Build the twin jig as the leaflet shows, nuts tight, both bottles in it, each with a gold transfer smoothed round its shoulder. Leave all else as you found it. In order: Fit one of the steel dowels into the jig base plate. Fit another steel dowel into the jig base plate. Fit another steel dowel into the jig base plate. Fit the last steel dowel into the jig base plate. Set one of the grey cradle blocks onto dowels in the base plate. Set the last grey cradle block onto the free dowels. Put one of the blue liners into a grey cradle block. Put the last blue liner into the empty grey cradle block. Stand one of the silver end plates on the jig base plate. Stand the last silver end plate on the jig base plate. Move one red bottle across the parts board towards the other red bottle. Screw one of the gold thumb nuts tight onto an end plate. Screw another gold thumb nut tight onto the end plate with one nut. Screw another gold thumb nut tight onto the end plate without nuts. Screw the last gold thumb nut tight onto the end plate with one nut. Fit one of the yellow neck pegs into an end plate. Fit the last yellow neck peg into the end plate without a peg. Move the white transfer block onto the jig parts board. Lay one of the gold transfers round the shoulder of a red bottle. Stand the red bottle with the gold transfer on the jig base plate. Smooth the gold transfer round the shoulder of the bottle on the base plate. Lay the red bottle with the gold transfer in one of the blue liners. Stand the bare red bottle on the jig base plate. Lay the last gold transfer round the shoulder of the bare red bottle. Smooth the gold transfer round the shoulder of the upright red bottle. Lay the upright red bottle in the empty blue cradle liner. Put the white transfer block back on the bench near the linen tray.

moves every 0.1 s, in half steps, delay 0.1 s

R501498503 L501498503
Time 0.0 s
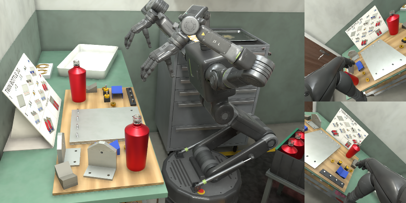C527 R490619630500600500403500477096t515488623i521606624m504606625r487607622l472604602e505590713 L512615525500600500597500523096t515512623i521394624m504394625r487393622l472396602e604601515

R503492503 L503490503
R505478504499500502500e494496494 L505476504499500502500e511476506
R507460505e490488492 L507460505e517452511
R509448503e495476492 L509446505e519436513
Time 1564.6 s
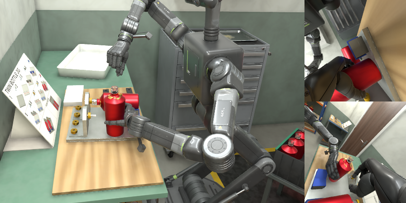C527 R472627556492597476468475409016t515524624i516565626m506544572r490541564l479540558e496567665 L469666529416529546451496413070t515501625i521415626m504416626r487416622l472409608e559643442

Rt500486500i499519500m500500502r500500502l500499501
Rt500483500i499518500
Rt500482500i500518500l500499501 Ll501502501
Rt500482500i500517500
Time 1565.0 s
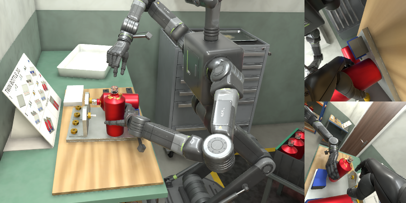C527 R472627556492597476468475409047t515505624i515590626m506544574r490540566l479539559e496567665 L469666529416529546451496413070t515501625i521415626m504416626r487416622l472407608e559643442

Rt500483499i500516498
Ll501499499
hold
hold
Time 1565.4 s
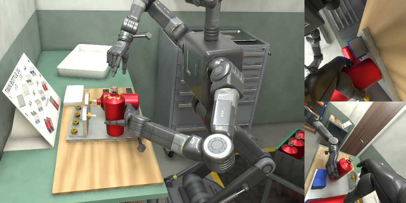C527 R472627556492597476468475409071t515489623i515605624m506544574r490540566l478539559e496567665 L469666529416529546451496413070t516501625i521416626m504416626r487416622l472404607e559643442

hold
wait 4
R492496482500508500500e499474472
R479492463501516498500e496458445
R473488452503520499500e495458432 Lt496460497i500521498
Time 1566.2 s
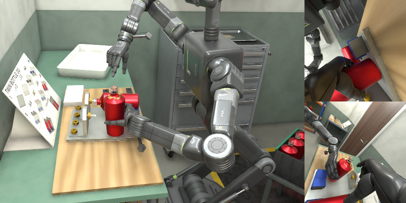C527 R470626554491597476464475410072t515488623i515605624m506544574r490540566l478539559e496562659 L469666529416529546451496413070t516501625i521416626m504416626r487416622l472404607e559642442

R472488449503520499500e493466431
R472486449500522500500
R470486449500522500500
R472486449502522501500
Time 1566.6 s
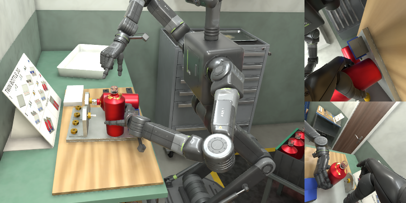C527 R464624543489597479451476416072t515488623i515605624m506544574r490540566l478539559e494556645 L469666529416529546451496413070t516501625i521416626m504416626r487416622l473404607e559642443

R471486451503522499500
R471486451501522498500
R471488451500522500500e500490430
R472488449502522501500e499496432
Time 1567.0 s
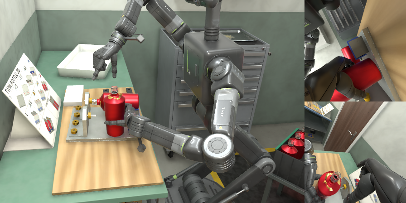C527 R457622532487598482438478425072t515488623i515605624m506544574r490541566l478539559e493554630 L469666529416529546451496413070t516501625i521416626m504416626r487416622l473404607e559642442

R471488451502520501500e486514440
R475496457500518500500e475528453
R480508467500516500500e476530461
R492522482
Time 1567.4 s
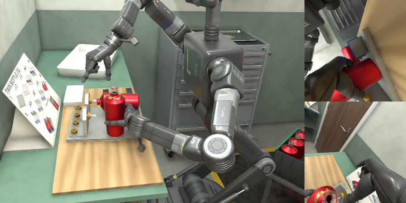C527 R452621521485598486427479434072t515488623i515605624m506544574r490541566l478539559e490558619 L469666529416529546451496413070t516501625i521416626m504416626r487416622l473404607e559642443

R500530494
R504530501
R505528504e485522499
R503522503e482526502
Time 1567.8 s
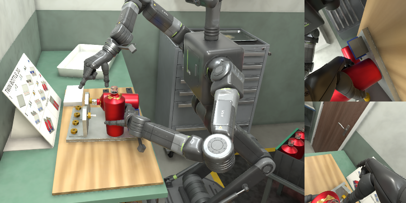C527 R451627520485598486426479436072t515488623i515605624m506544574r490541566l478539559e487562618 L469666529416529546451496413070t515501625i521416626m504416626r487416622l473404606e559643442

R501520503e485522501
R501516503e490514498
R504516501
R504508501
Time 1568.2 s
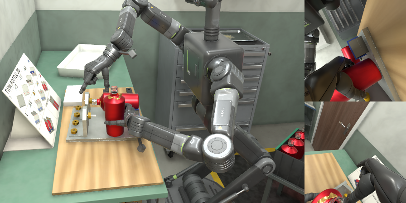C527 R451632520485598486426479436072t515488623i515605624m506544574r490541566l478539559e485566618 L469666529416529546451496413070t515501625i521416626m504416626r487416622l473404606e559642443

hold
hold
hold
R501492503
R501490503
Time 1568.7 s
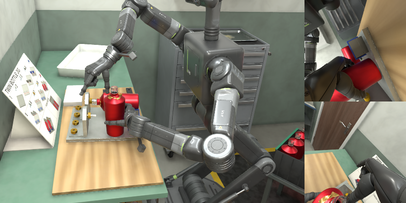C527 R451632520485598486426479436072t515488623i515605624m506544574r490541566l478539559e485566618 L469666529416529546451496413070t515501625i521416626m504416626r487416622l473404606e559642443

R501506503
R501524503
R501522503
R501504503
